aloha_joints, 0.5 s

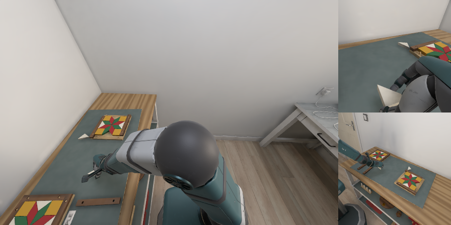R joints -74 22 121 -9 49, 186 551 76, -35 41 -84, 80 60 -4, 19, tips 15 22 124, 15 68 125, 7 43 71. Torso joints 546. Base. Camera 21 177 680, 71 4 -71, 6 -100 0
[-1.283, 0.385, 2.115, -0.161, 0.850, 0.19, 0.015, 0.022, 0.124, 0.015, 0.068, 0.125, 0.007, 0.043, 0.071, 0.546, 0.000, 0.000, 0.000]

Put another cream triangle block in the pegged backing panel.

[-1.097, 0.606, 1.698, 0.098, 0.939, 0.04, 0.015, 0.026, 0.124, 0.015, 0.065, 0.124, 0.007, 0.043, 0.070, 0.546, 0.000, 0.000, 0.000]
